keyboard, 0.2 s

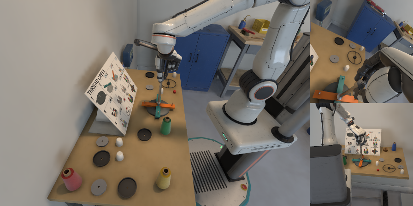R 69 433 697, -2 100 0, 35 0 94, 16, tips 22 47 176, 34 83 177, 8 85 178, -14 61 79, -31 60 72. Base. Camera 666, 5 66 75, 100 -8 0

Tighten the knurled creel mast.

> r1 e21 x15
